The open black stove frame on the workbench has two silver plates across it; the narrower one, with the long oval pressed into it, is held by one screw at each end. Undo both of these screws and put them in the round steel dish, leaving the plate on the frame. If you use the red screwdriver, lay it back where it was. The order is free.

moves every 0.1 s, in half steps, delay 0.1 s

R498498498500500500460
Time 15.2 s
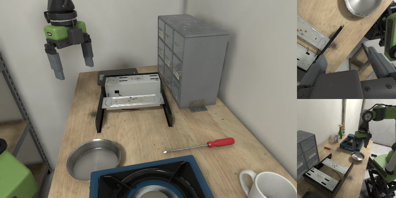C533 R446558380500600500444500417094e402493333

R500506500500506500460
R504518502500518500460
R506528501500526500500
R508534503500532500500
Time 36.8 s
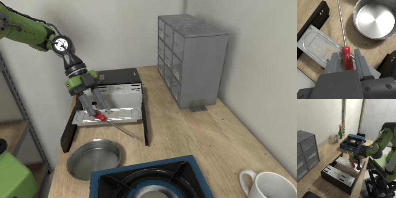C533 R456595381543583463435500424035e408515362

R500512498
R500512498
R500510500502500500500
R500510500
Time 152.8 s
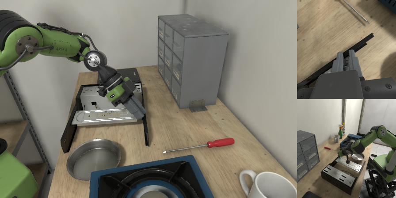C533 R492600382559577476462500408013e425526358

hold
hold
R498498500500500500487
hold
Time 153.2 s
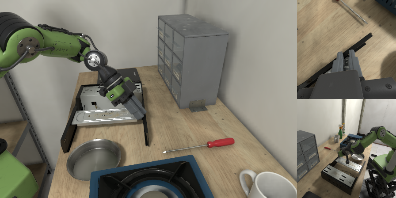C533 R492600382560576475462500408013e425527358

hold
hold
hold
hold
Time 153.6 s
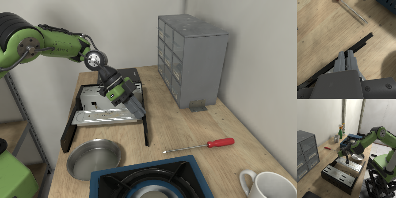C533 R492600382560576475462500408007e425527358

R498496498500492500500
R498496500500476500500
R498496502500464500500
R498496502500460500500
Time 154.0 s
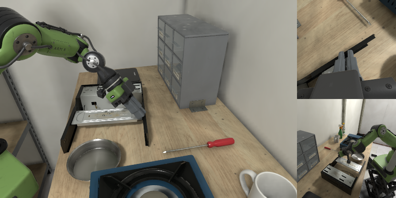C533 R492600382563576485477500403007e426521353

R498496502500460500500
R498496502500462500500
R498496502500462502500
R496496502500462500500
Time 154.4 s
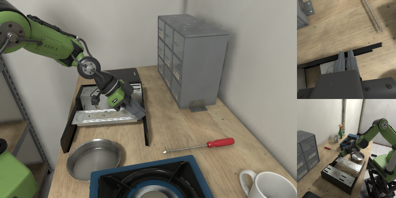C533 R493600383564577504506500400007e428515343

R496496500500462500500e514486454
R496496500500462500500
R498496502500462500500
R498496502500462500500
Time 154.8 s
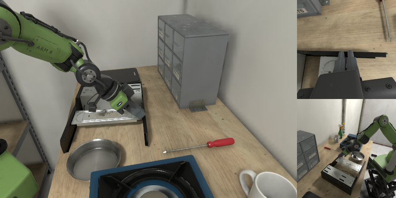C533 R492600383560577522535500406007e430511333

R496496502500462500500
R496496500500462498500
R496496500500470498500
R498496498500486500500
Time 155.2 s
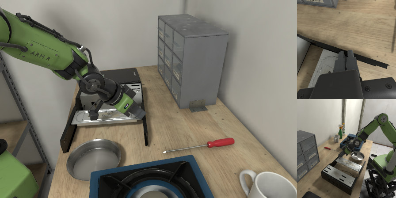C533 R492600384552576538558500419007e433511324

hold
hold
R498496498500500498510
R498496498500500498506
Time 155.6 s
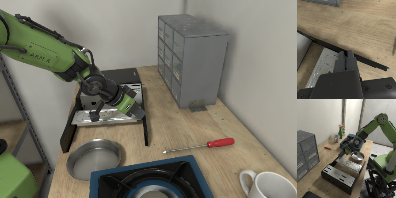C533 R492600384552576539560500420007e433511324

hold
hold
hold
R498498500
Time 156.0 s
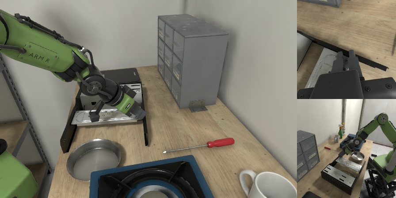C533 R492600384552576538560500420013e433510324

R498498500500502500500
R498498498500516500500
R500498496500532500500
R498498498500538500500
R498498498500540500500
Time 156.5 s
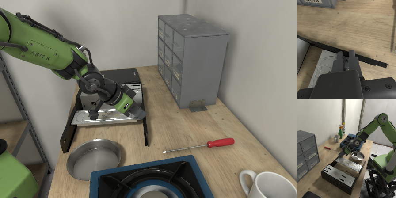C533 R492600384557576530546500411013e431511330

R498496496500540500500
R500496496500538500500
R498498496498538500500
R498498496498540500500
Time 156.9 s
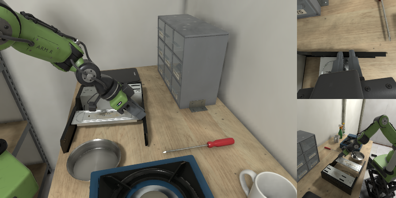C533 R493600383563577513519501402013e429514339

R498496496500540498500
R498498496500538498500
R498498496500538500500
R498498496500540500500
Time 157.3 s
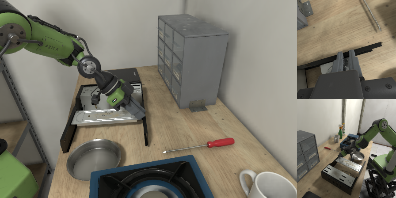C533 R492600382564577493489500401013e427519349

R497496494500540500500
R498496496498536500500
R498498496498522498500
hold
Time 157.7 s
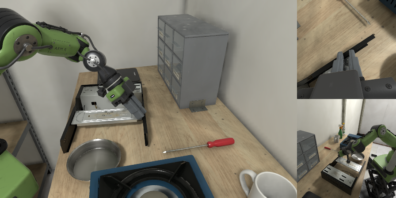C533 R492600382559577476463500407013e425527358

hold
R498496498500498500487
hold
hold
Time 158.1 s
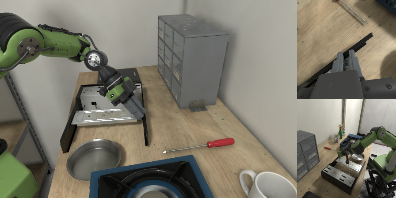C533 R492600382559576475462500408013e425527358

hold
hold
hold
R498498498502498500500
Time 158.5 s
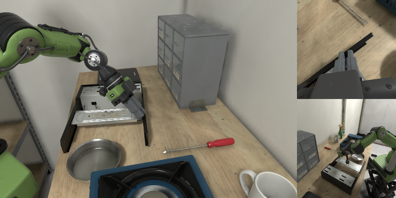C533 R492600382560576475462500407007e425527358

R500498500502484500500
R500498502500470500500
R498498502500462500500
R498498500500462500500
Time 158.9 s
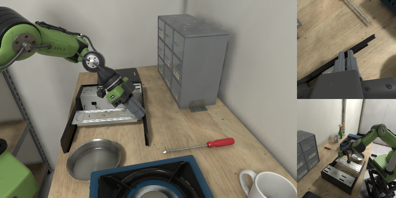C533 R492600382563576485477500403007e426520351

R498498500500462500500
R498498500498462500500
R498498502498462500500
R496498502500462502500
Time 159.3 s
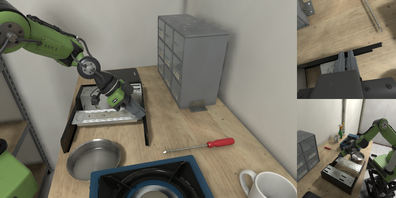C533 R492600383565576504506500400007e428514342

R496498500500462502500
R496498500498462500500e516490454
R496498500498462500500
R498498502500462500500
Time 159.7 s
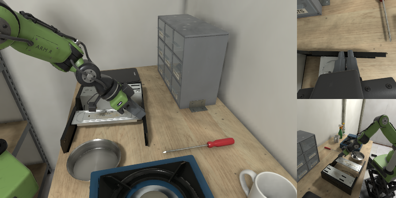C533 R492600384560576522535500406007e431511331

R498498502500460500500
R498496500500464498500
R498496500500478498500
hold
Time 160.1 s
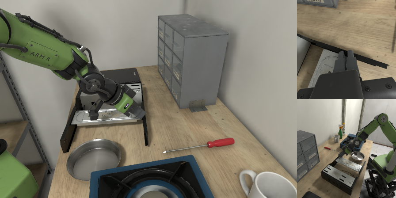C533 R492600384552576538559500419007e433511323

hold
hold
hold
hold
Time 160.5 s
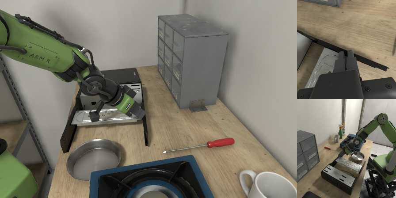C533 R492600384552576539560500420007e433511323

R500498500
hold
hold
hold
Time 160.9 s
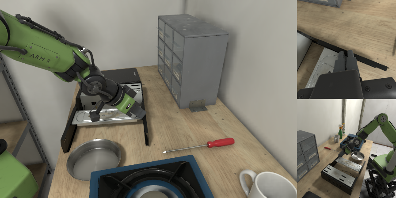C533 R492600384552576539560500420007e433511323

R498498498500500500510
R498498498500500500506
hold
hold
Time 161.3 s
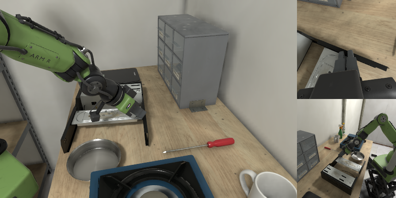C533 R492600384552576539560500420017e433511323

hold
hold
hold
hold
R498496500500510500500
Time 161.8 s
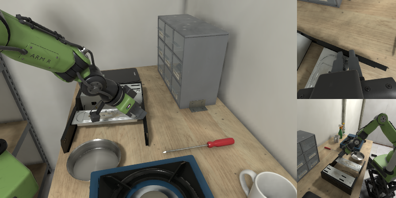C533 R492600384552576539560500420013e433511323

R500496498500524500500
R500496498500534500500
R498498496500540500500
R498498496500540500500
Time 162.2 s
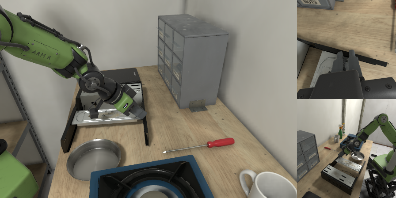C533 R493600384558576529544501410013e431511330

R500496496500540500500
R500496496498540500500
R498498496498540500500
R498498496500538498500
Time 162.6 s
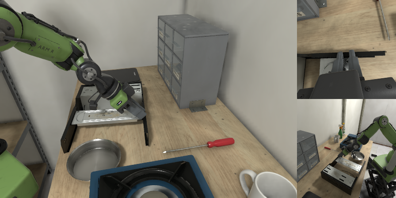C533 R493600383563577510515500401013e429514340

R498498496500538498500
R497496494500538500500
R496498496500540500500
R498498496500540500500
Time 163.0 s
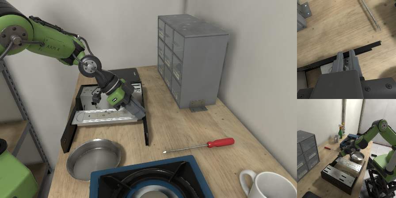C533 R493600382563577492486501401013e427520350

R498498496498538500500
R498496496498530498500
R498498498500514498500
R498498496
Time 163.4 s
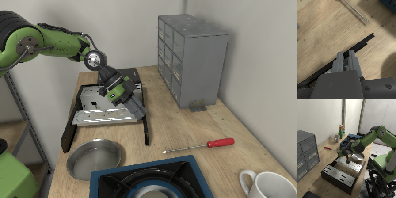C533 R492600382560577476462500407013e425527358

hold
R498496498500500500500
hold
hold
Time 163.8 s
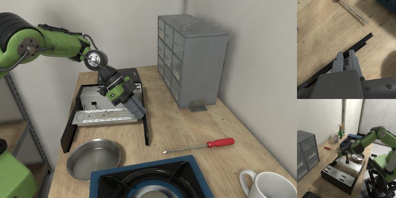C533 R492600382559577476462500408013e425527358

R498498498500500500487
hold
hold
hold
hold
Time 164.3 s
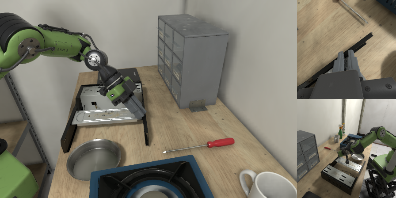C533 R492600382559577475462500408008e425527358

hold
R500498500500490500500
R500498502500476500500
R498498502500464500500
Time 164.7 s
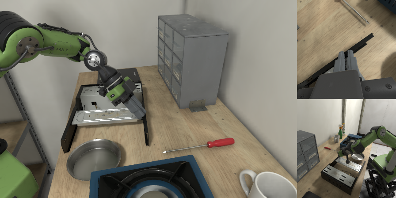C533 R493600382561577480470500405007e426524355

R498498500500460500500
R496498500500462500500
R496498500500462500500
R496498502500462500500
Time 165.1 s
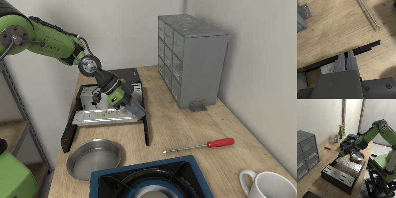C533 R493600383565576500499501400007e428516345

R496498502498462502500
R498498502498462502500
R498498500500462500500
R496498500500462500500
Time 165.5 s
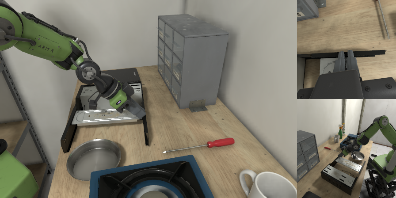C533 R492600384562576518528501404007e429512335

R496498500498462500500
R496498500498462500500
R498498500500462500500e520502456
R498498500500470500500
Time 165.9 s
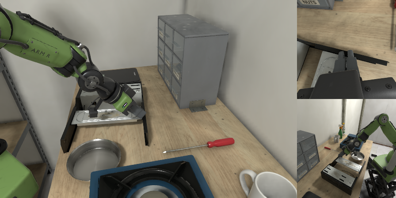C533 R492600384554577535554501416007e432510326

hold
hold
R500498498500500498500
hold
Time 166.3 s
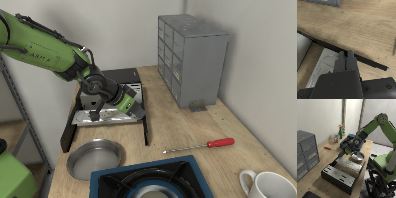C533 R492600384552576539560500420007e433511324

hold
R500498498498500500510
R500498498498500500506
hold
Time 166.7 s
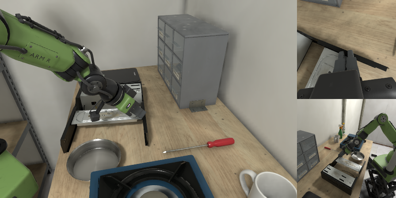C533 R492600384551577539560500420007e433511324

hold
hold
hold
R498496500502510500500
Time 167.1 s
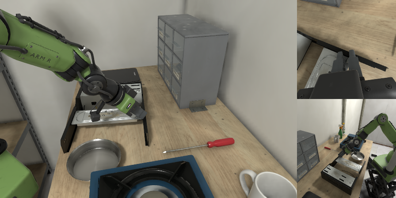C533 R492600384551577538560500420013e433511324

R498496498500526500500
R498498498500536500500
R498498498500538498500
R498498496500538498500
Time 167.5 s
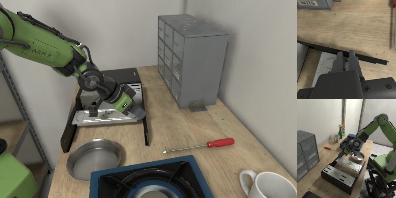C533 R492600384559577526540500408013e431511331

R498496496500540500500
R500496496500540500500
R500496496500538500500
R498498496500538500500
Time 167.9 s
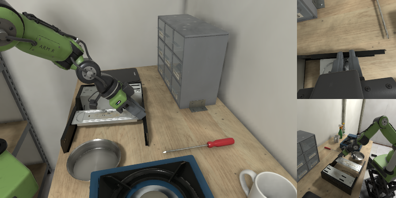C533 R493600383564577508511501401013e429514340

R498498496498540500500
R498498496498540498500
R496498496500538498500
R498496496500538500500
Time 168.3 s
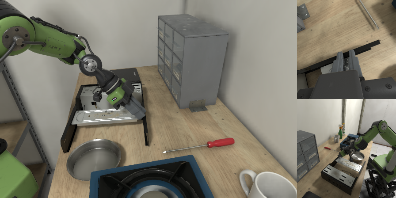C533 R493600382563577489482500402013e427520351

R497496494500538500500
R498498496500530500500
hold
hold
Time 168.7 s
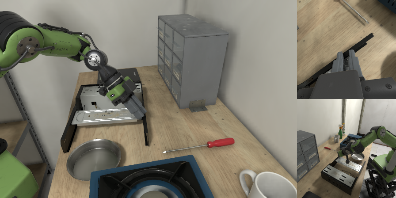C533 R492600382559577476462500407013e425527358

R498496498500500498500
R498498498
hold
hold
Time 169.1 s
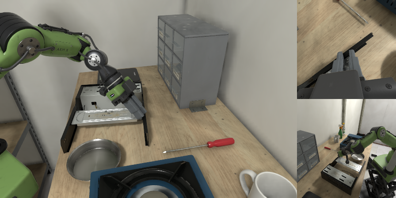C533 R492600382560577476462500408013e425527358

hold
R498496498500500500487
hold
hold
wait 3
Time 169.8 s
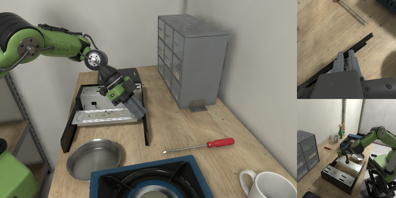C533 R492600382560577475462500408007e425527358

R498498500500498500500
R498498500500484500500
R498498502500468500500
R498498500500462500500
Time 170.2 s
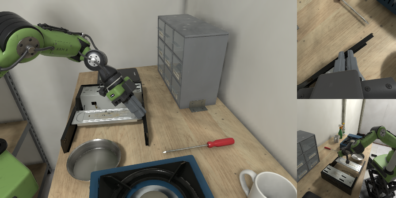C533 R493600382562576480470500405007e426523354

R496498500500462502500
R496498500500462502500
R496498502500462500500
R498498502500462500500
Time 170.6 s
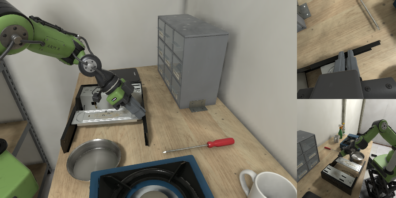C533 R492600383564576499499501400007e428515344

R498498502498462500500
R498498500498462500500
R496498500500462500500e516490452
R496498500500462500500
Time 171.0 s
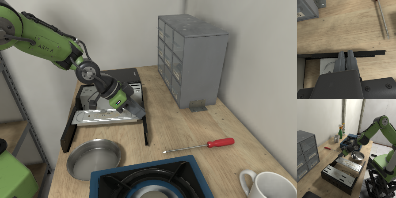C533 R492600384562576518528500404007e430512334

R496498500498462500500
R498498500498462500500
R498498500500464500500
R498498498500478500500
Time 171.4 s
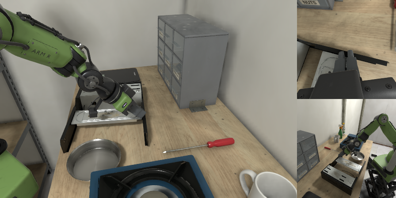C533 R492600384554576535554500416007e433511324

hold
hold
R500498498498500500510
R500498498498500500506
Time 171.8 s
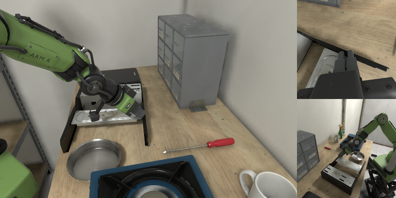C533 R492600384552576539560500420007e433511323

hold
hold
hold
hold
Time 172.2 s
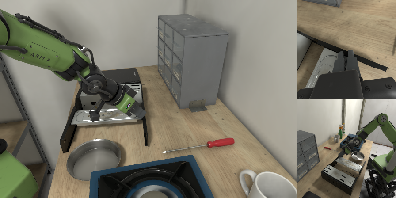C533 R492600384551577538560500420013e433511324

R498496500500502500500
R498496498500516500500
R498498498500532500500
R498498498500538498500
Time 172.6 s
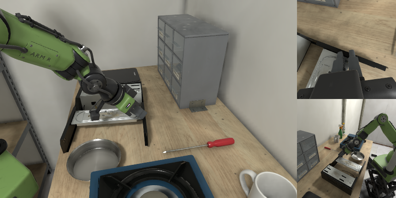C533 R492600384554577534553500415013e432511327

R498498498500540498500
R500496496500540500500
R500496496500540500500
R498496496500538498500
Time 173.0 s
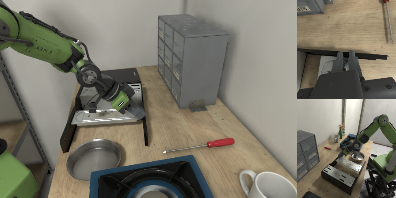C533 R493600383562577517525500403013e429513337

R498498496500538498500
R497498494500540500500
R497498494500540500500
R498496496498538500500
